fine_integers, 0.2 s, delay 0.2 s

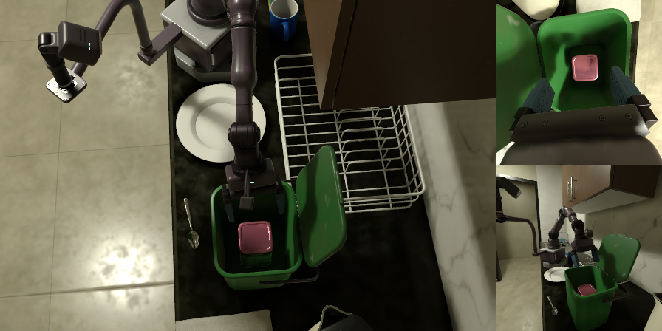R 468 -382 253, 40 -29 -87, -64 -77 -4, 94. Camera 763 -743 1438, -28 32 -90, 76 65 -1
46777,-38163,25293,27252,-10086,7476,9400

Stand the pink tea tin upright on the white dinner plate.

48181,-39487,22519,26468,-10846,7120,9400
